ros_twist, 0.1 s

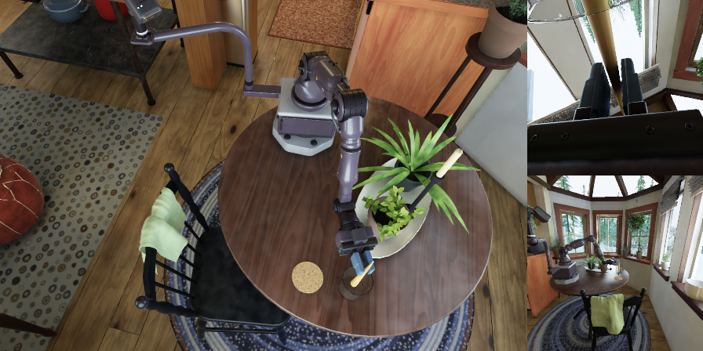R 575 148 909, 97 25 0, -25 97 0, 16. Camera 859 -102 1804, -52 -3 -86, -8 100 1

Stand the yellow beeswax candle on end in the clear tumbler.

twist: {linear: {x: -0.001, y: 0.000, z: -0.081}, angular: {x: 0.00, y: 0.00, z: 0.00}}
gripper: {position: 0.010}
